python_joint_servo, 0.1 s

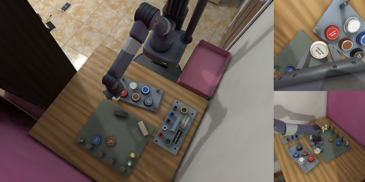R joints 9 43 71 0 65 -70, 579 -86 122, 1 0 -100, -87 49 -1, 55. Torso joints 472. Base. Camera 824 168 1116, -31 -14 -94, -44 90 1
arm.servo_j([0.165, 0.757, 1.240, 0.001, 1.131, -1.223])
arm.gripper.move(0.055)
torso.move(0.472)
base.move(0.000, 0.000, 0.000)

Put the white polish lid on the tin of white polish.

arm.servo_j([0.143, 0.649, 1.441, 0.002, 1.044, -1.203])
arm.gripper.move(0.045)
